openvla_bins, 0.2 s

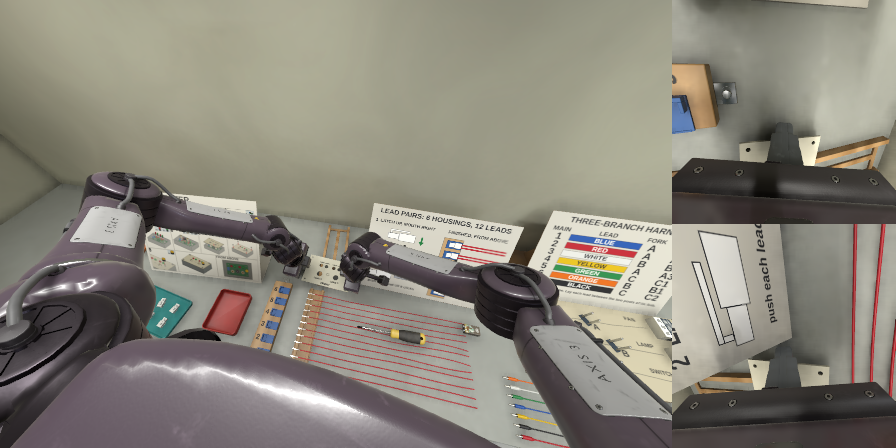R 66 192 788, 7 38 92, -25 90 -35, 0. L -122 153 820, 8 39 92, 25 -90 36, 0. Base. Head 20 50. Camera 755, 0 -63 -77

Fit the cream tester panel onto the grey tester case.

124 127 129 128 128 128 0 132 129 127 129 128 128 0 128 128 128 128 128
